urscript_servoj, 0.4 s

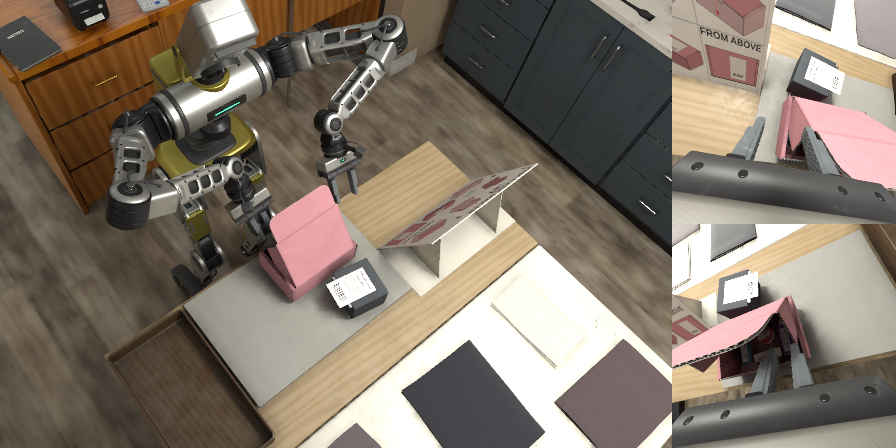R joints 116 31 -118 139 -124 70 124, 378 -76 188, 58 12 -80, -4 -98 -18, 18. L joints 122 51 -124 136 -120 61 94, 420 159 205, 57 -10 -81, -3 -99 10, 52. Torso joints 468. Base. Camera 995 -516 1546, -33 38 -86, 64 76 9
servoj([2.0299, 0.5369, -2.0657, 2.4335, -2.1725, 1.2160, 2.1586]) # right
rq_move(213) # right
servoj([2.1298, 0.8871, -2.1649, 2.3807, -2.0879, 1.0723, 1.6420]) # left
rq_move(135) # left
set_torso([0.468])
set_base([0.000, 0.000, 0.0000])

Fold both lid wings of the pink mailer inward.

servoj([2.0085, 0.7638, -2.0129, 2.4167, -1.9975, 0.9846, 2.0333]) # right
rq_move(206) # right
servoj([2.0312, 0.9298, -2.1607, 2.0744, -1.7149, 0.7396, 1.0572]) # left
rq_move(61) # left
set_base([0.000, 0.000, -0.0003])
